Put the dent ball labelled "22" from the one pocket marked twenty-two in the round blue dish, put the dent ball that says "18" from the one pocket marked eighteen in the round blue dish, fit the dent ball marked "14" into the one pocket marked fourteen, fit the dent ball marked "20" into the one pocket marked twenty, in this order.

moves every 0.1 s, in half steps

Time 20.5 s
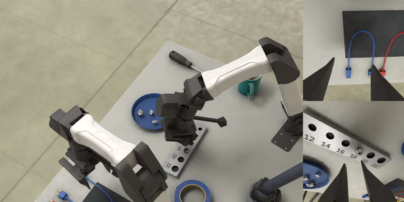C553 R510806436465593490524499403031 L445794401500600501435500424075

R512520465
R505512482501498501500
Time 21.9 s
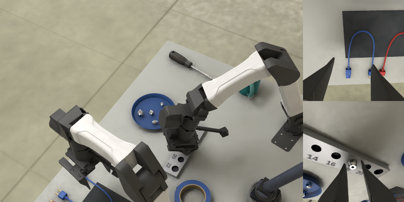C553 R511814433464593490525499403031 L445794401500600501435500424075

R499506501
hold
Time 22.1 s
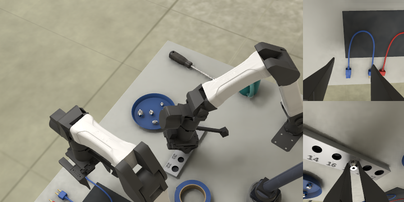C553 R511814433464593490525499403017 L445794401500600501435500424075

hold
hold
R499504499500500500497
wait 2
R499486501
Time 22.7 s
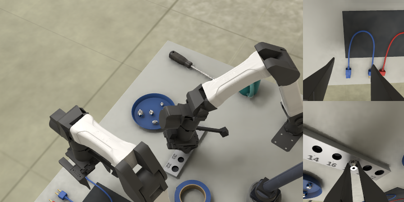C553 R511814433464593490525499403016 L445794401500600501435500424075

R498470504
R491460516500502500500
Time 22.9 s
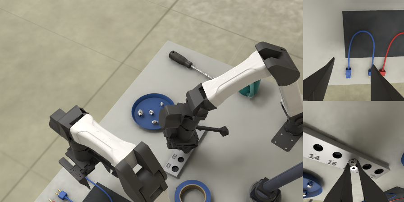C553 R511812434465593490525499403016 L445794401500600501435500424075

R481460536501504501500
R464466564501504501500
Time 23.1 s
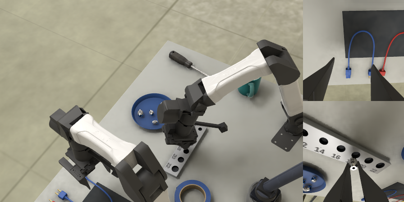C553 R509809436464593491523500403017 L445794401500600501435500424075

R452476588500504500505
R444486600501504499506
